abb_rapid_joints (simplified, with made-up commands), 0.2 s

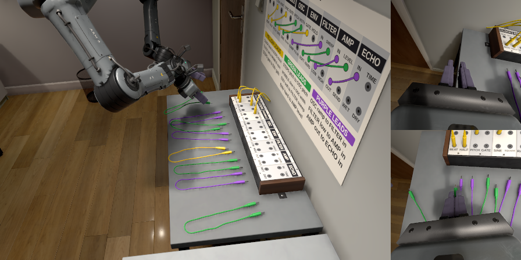R joints 28 30 -82 98 7 -58 -117, 438 -36 78, 59 16 -79, 28 -96 1, 5. L joints 45 34 -122 94 55 -59 -109, 452 168 76, 82 3 -58, 4 -100 0, 16. Torso joints 669. Base. Camera 356 -1037 729, 3 78 -63, 100 -8 -5
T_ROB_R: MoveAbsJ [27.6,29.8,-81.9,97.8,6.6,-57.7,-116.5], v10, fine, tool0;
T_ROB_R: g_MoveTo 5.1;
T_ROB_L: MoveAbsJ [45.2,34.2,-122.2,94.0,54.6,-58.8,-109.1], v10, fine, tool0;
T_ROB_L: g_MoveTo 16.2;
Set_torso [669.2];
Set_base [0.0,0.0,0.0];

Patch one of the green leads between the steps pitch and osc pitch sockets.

T_ROB_R: MoveAbsJ [26.2,30.6,-77.8,98.4,-0.5,-57.1,-114.9], v100, fine, tool0;
T_ROB_R: g_MoveTo 0.0;
T_ROB_L: MoveAbsJ [43.7,23.6,-126.3,87.6,72.6,-72.3,-115.4], v300, fine, tool0;
